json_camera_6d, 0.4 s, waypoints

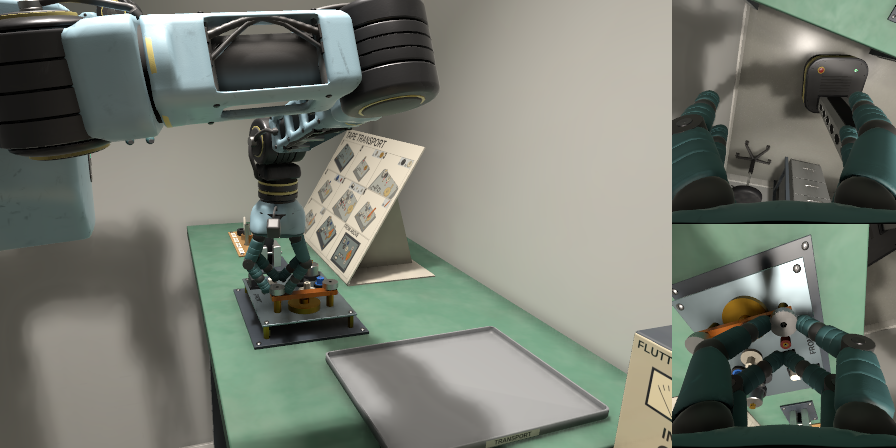R -91 89 815, -3 95 30, -100 -2 -5, 19, tips 19 -18 131, 19 17 131, -19 5 127, -19 -6 127. L -407 -177 1021, -2 97 26, 58 22 -78, 112, tips 19 66 131, 19 -66 131, -19 -66 131, -19 66 131. Base. Camera 373, 2 -97 -26
{"right": {"position": [-0.091, 0.089, 0.815], "rotation": [0.039, 0.304, -0.952, -0.999, -0.021, -0.047], "gripper": 0.019, "thumb": [0.019, -0.018, 0.131], "index": [0.019, 0.017, 0.131], "middle": [-0.019, 0.005, 0.127], "ring": [-0.019, -0.006, 0.127]}, "left": {"position": [-0.407, -0.177, 1.021], "rotation": [0.813, -0.134, 0.567, 0.582, 0.219, -0.783], "gripper": 0.112, "thumb": [0.019, 0.066, 0.131], "index": [0.019, -0.066, 0.131], "middle": [-0.019, -0.066, 0.131], "ring": [-0.019, 0.066, 0.131]}, "base": [0.000, 0.000, 0.000]}

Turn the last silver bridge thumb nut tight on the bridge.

{"right": {"position": [-0.078, 0.091, 0.810], "rotation": [-0.686, 0.225, -0.692, -0.728, -0.200, 0.656], "gripper": 0.004, "thumb": [0.019, -0.002, 0.125], "index": [0.019, -0.009, 0.119], "middle": [-0.019, -0.005, 0.122], "ring": [-0.019, 0.005, 0.122]}, "left": {"position": [-0.407, -0.177, 1.021], "rotation": [0.813, -0.134, 0.566, 0.582, 0.220, -0.783], "gripper": 0.112, "thumb": [0.019, 0.066, 0.131], "index": [0.019, -0.066, 0.131], "middle": [-0.019, -0.066, 0.131], "ring": [-0.019, 0.066, 0.131]}, "base": [0.000, 0.000, 0.000]}
